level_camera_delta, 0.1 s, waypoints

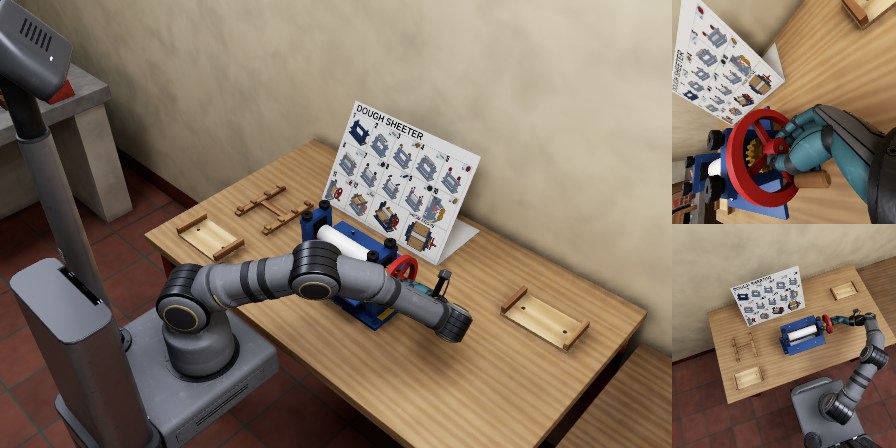R 116 1075 1095, -73 3 68, 50 70 51, 19, tips 12 23 104, 17 55 105, 3 54 106. Base. Camera 2015, -2 64 77, 100 3 0

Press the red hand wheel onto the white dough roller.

R499500501500500500485t503518494i499489497m501492497 B499499500
